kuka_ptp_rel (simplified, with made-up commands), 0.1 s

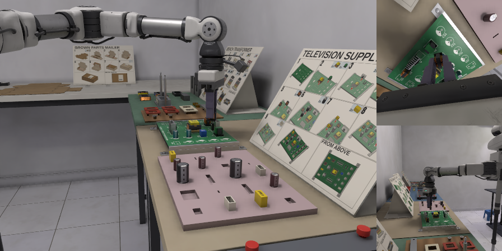R joints -72 97 94 92 83 86 -1, 733 240 90, 0 0 -100, -33 -94 0, 16. Torso joints 613. Base. Camera 659 -623 279, 1 97 -25, 100 -1 0

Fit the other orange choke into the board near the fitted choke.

PTP_REL {A1 -1.71, A2 -0.33, A3 -0.11, A4 -1.77, A5 0.20, A6 0.44, A7 12.25}
GRIP(0.1)
